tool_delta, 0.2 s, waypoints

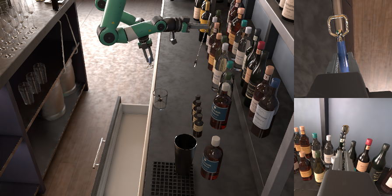R 281 577 1337, 94 18 29, 29 0 -96, 3. L 18 919 1614, 26 97 -1, -96 26 8, 20. Base. Camera 1880, 0 60 80, 100 0 0

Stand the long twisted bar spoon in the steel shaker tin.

R500500500500500500497 L501500500500500500480 B475441500
